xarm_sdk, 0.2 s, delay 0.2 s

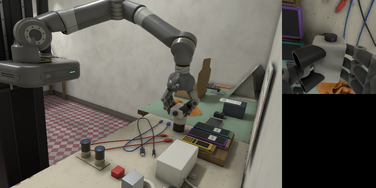R 621 259 866, 2 21 -98, -99 11 0, 50, tips 0 -40 175, 30 34 178, 0 33 178, -30 33 178. Camera 751 -535 1146, -36 89 -28, 92 39 7
arm.set_servo_cartesian([620.9, 259.2, 866.0, 179.7, 12.1, -96.5])
arm.set_gripper_position(279)
arm.move_thumb(0.0, -39.7, 175.0)
arm.move_index(30.3, 33.9, 177.9)
arm.move_middle(0.0, 33.5, 177.8)
arm.move_ring(-30.3, 33.0, 177.5)

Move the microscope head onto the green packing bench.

arm.set_servo_cartesian([600.9, 277.4, 913.4, 180.0, 12.2, -96.4])
arm.set_gripper_position(195)
arm.move_thumb(0.0, -14.6, 167.9)
arm.move_index(30.3, 17.1, 173.8)
arm.move_middle(0.0, 17.3, 173.8)
arm.move_ring(-30.3, 17.8, 173.6)
